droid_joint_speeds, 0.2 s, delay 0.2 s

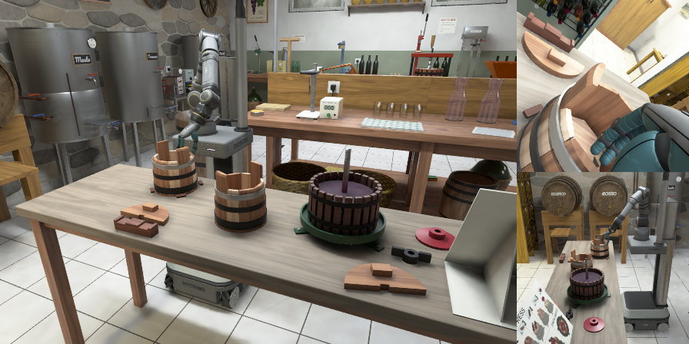R joints -92 12 -54 132 -44 37 108, 384 143 134, 0 0 -100, 84 -55 0, 21, tips 12 23 105, 18 56 106, 3 56 106. Torso joints 538. Base. Camera 1387 861 514, -86 -37 -36, -39 92 0

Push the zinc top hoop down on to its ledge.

[-0.01, -0.02, -0.01, 0.03, -0.05, -0.03, 0.01, 0.77, 0.005, 0.012, -0.001, 0.000, 0.000, 0.000, 0.000, 0.000, 0.000, 0.000, 0.000, 0.000, 0.00]
